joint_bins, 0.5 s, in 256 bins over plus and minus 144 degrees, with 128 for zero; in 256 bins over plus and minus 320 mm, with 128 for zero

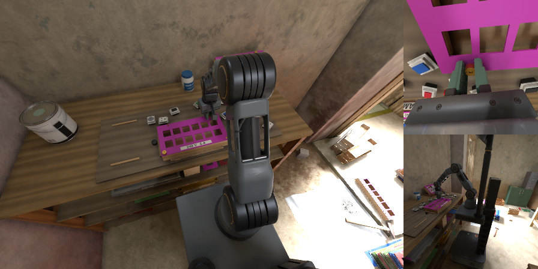R joints 6 31 103 0 46 169, 516 -48 78, 0 0 -100, -8 100 0, 17. Torso joints 510. Base. Camera 9 145 677, 55 -17 -82, -30 -96 0

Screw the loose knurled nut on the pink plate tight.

128 128 128 128 128 128 86 128 128 128 128
